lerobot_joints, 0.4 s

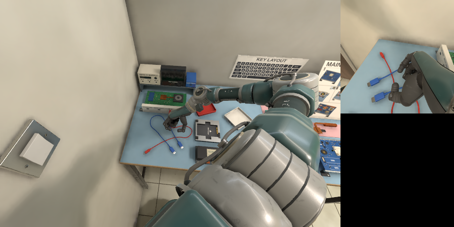R joints 6 75 -44 88 -41 48 120, 351 -301 62, -32 47 -82, 80 60 3, 15, tips 17 26 106, 17 68 108, 6 44 74, -10 40 66, -21 39 60. Torso joints 809. Base. Head -42 55. Camera 105 -55 719, 42 -38 -82, -67 -74 0
{"j1.pos": 5.8, "j2.pos": 75.1, "j3.pos": -43.9, "j4.pos": 88.3, "j5.pos": -40.9, "j6.pos": 47.8, "j7.pos": 119.6, "grip.pos": 16, "thumb_x.pos": 17.2, "thumb_y.pos": 25.8, "thumb_z.pos": 106.3, "index_x.pos": 17.4, "index_y.pos": 68.0, "index_z.pos": 108.1, "middle_x.pos": 6.4, "middle_y.pos": 43.9, "middle_z.pos": 74.2, "ring_x.pos": -9.9, "ring_y.pos": 40.3, "ring_z.pos": 66.0, "little_x.pos": -21.4, "little_y.pos": 38.9, "little_z.pos": 59.6, "t1.pos": 808.7, "forward.pos": 0.0, "left.pos": 0.0, "turn_left.pos": 0.0, "pan.pos": -42.3, "tilt.pos": 55.0}

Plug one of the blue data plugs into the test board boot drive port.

{"j1.pos": 14.3, "j2.pos": 69.7, "j3.pos": -46.6, "j4.pos": 83.4, "j5.pos": -50.7, "j6.pos": 63.7, "j7.pos": 116.1, "grip.pos": 16, "thumb_x.pos": 17.2, "thumb_y.pos": 25.8, "thumb_z.pos": 106.3, "index_x.pos": 17.5, "index_y.pos": 68.0, "index_z.pos": 108.0, "middle_x.pos": 6.4, "middle_y.pos": 43.9, "middle_z.pos": 74.3, "ring_x.pos": -10.0, "ring_y.pos": 40.4, "ring_z.pos": 66.2, "little_x.pos": -20.7, "little_y.pos": 39.0, "little_z.pos": 59.4, "t1.pos": 808.7, "forward.pos": 0.0, "left.pos": 0.0, "turn_left.pos": 0.0, "pan.pos": -42.3, "tilt.pos": 55.0}
